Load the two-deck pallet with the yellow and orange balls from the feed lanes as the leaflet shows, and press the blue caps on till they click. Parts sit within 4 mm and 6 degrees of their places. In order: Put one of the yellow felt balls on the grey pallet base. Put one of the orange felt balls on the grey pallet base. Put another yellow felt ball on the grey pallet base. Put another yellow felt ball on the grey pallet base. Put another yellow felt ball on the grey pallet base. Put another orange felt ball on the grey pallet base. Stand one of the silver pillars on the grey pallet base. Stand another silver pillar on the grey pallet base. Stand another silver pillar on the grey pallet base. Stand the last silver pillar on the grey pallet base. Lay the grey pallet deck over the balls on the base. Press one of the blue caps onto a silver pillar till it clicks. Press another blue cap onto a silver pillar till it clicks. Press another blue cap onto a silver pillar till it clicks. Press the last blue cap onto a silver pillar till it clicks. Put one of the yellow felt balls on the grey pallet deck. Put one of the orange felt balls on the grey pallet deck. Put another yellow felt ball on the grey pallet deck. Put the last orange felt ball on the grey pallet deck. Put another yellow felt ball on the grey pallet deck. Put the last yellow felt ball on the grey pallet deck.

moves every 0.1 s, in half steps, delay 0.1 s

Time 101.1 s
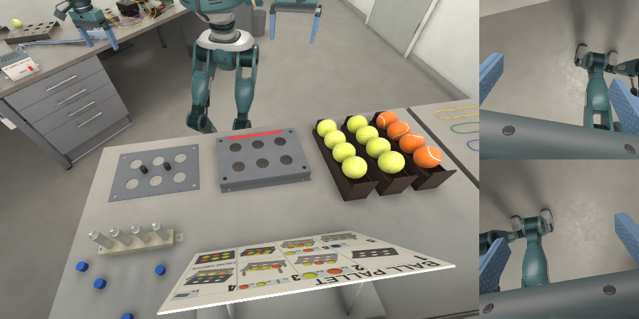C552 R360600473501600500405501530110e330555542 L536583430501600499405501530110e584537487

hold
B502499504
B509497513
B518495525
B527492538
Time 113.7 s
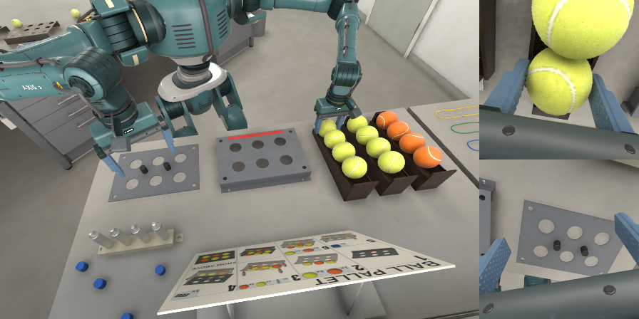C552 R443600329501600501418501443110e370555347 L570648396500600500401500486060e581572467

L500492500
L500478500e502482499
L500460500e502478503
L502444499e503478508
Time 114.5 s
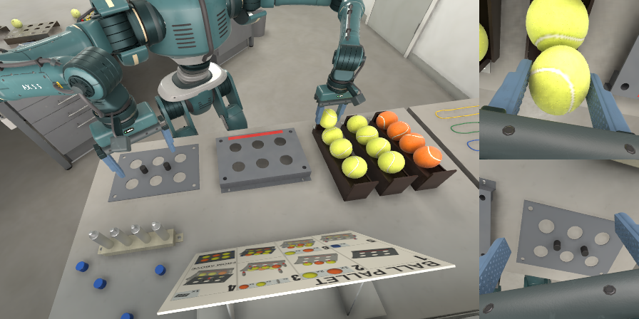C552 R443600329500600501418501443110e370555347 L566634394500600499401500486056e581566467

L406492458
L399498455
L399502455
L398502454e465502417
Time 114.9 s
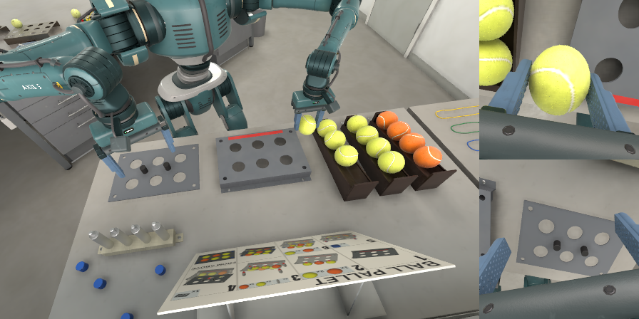C552 R443600329501600501418501443110e370555347 L545633384500600500401500486056e578566453

L398502454e459502419
Re500502500 L401500454e452506419
L401502454e446508421
L399504455501500502500e441506424
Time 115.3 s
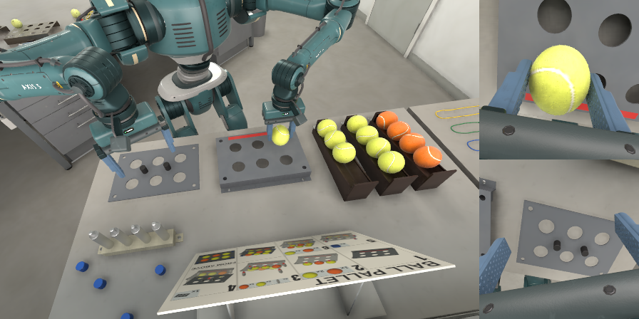C552 R443600329500600501418501443110e370555347 L523634374501600500401501486056e569567435

L399502455
L402504456
L411508459
L424516467
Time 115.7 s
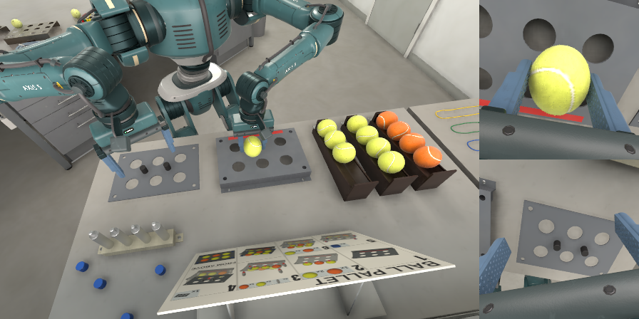C552 R443600329501600501418501443110e370556347 L501634364500600500401500486056e554569419

L451526478
L476540490
L495542496
L499534498e494512499
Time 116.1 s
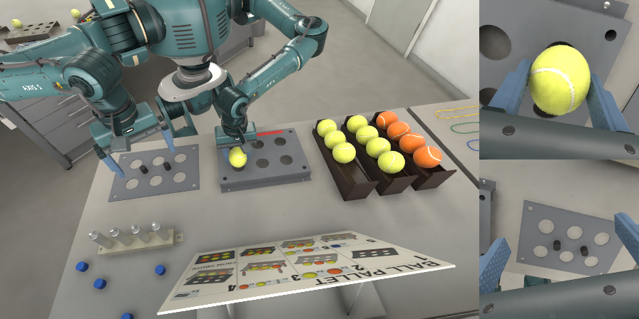C552 R443600329501600501418501443110e370556347 L491642360500600500401500486056e544573412

L500520500
L500508500
L500502500
hold
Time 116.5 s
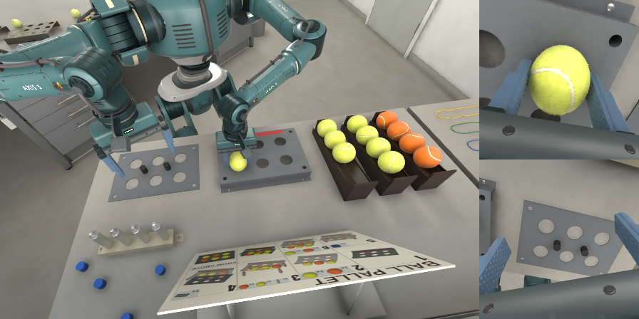C552 R443600329501600501418501443110e370556347 L492645360500600500401500486056e543575412

hold
L501500502500500500517
hold
L500500500
hold
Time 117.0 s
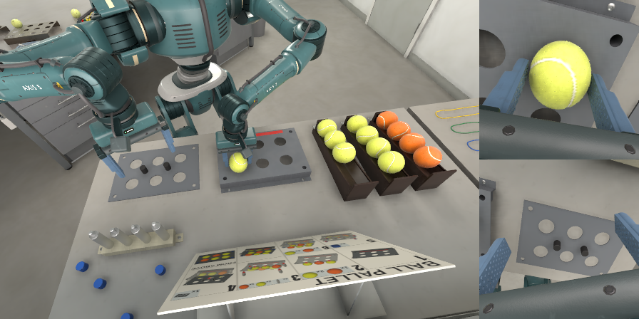C552 R443600329501600501418501443110e370556347 L492645360500600500401500486067e543575412

hold
hold
L500492500
L500480500
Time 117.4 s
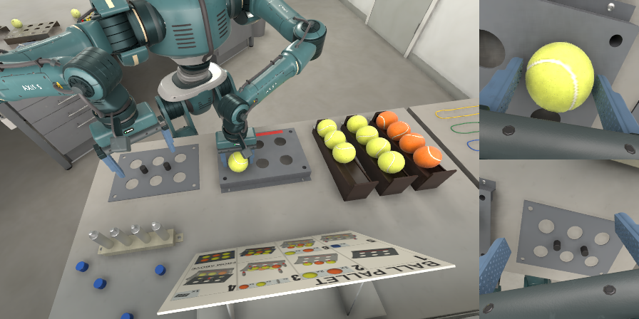C552 R443600329501600501418501443110e370556347 L492645360500600500401500486073e543575412

L503458501
L509434503
L531430510500500500507
L561442518
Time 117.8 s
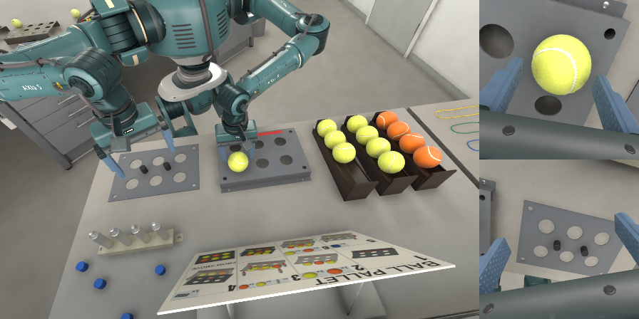C552 R443600329501600501418501443110e370556347 L492636360500600500401500486073e545571413

L586460526e562468545
L596480531
L602492532
L605498532
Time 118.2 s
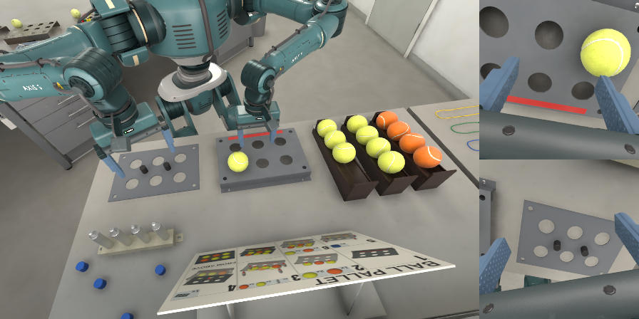C552 R443600329501600501418501443110e370556347 L509627366500600499401499486080e558565422

L602500532
L602500532
L603500533e542494568
L603500533e537490567
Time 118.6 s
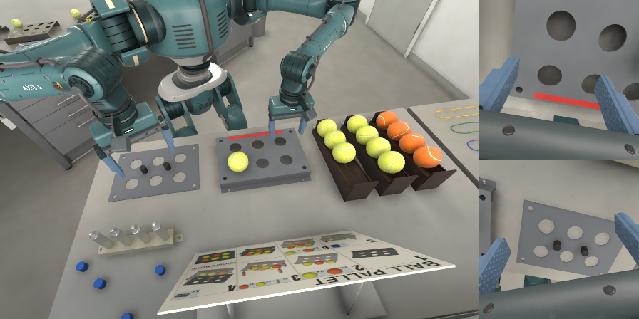C552 R443600329501600501418501443110e370556347 L532627373499600500401499486080e570565437

L602500532
L605500532
L603500533
L602500532
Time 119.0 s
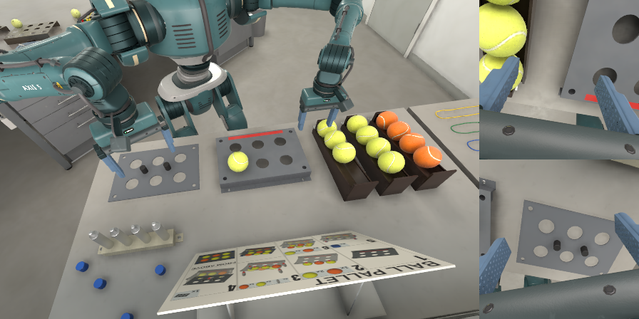C552 R443600329501600501418501443110e370556347 L555626380499600500401499486080e577564452

L602500532e513492544
L602500532
L605500532501500497500
L602500532
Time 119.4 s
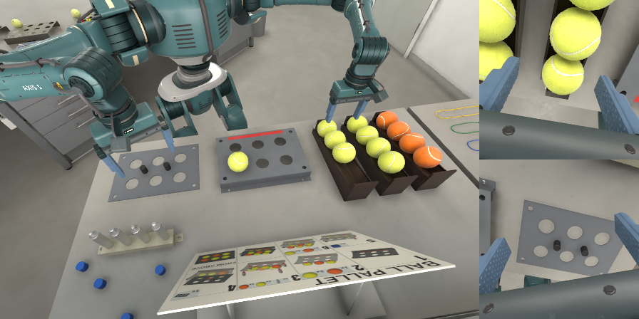C552 R443600329501600501418501443110e370556347 L578626388499600500401499486080e580564462

L602500532
L602500532
L603502533
L602506532e499500496
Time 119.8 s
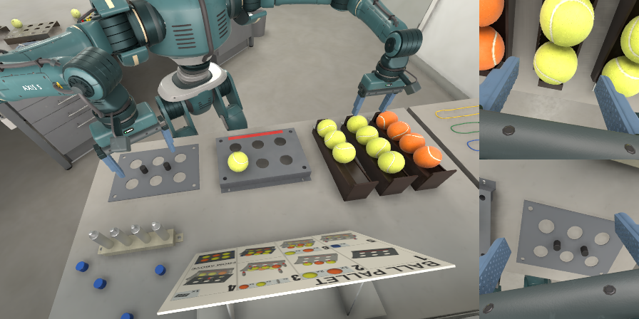C552 R443600329501600501418501443110e370556347 L601626395500600500401500486080e581565467

L593516529e499502484
L576524523
L552530515
L527528508
